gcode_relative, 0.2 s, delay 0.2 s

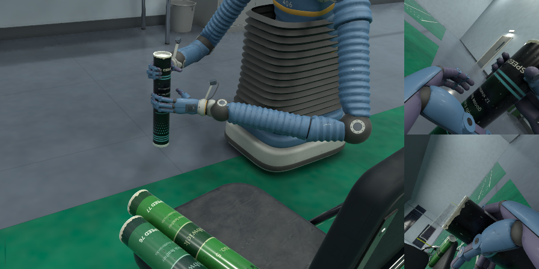R 694 -7 524, 17 97 16, 99 -17 -3, 65, tips 11 2 144, 22 84 141, 6 80 141, -10 81 137. L 697 -18 421, 18 -98 -2, -98 -17 -2, 108, tips 15 20 141, 23 -103 142, 6 -103 142, -11 -103 137. Camera 1385 1251 1080, -49 -71 -50, -84 53 7

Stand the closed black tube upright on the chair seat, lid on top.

T1 G91 G1 X0.0 Y-0.1 Z0.0 A0.0 B0.0 C0.0 S49.4
T2 G91 G1 X1.8 Y-13.4 Z0.3 A0.0 B0.0 C0.0 S107.8
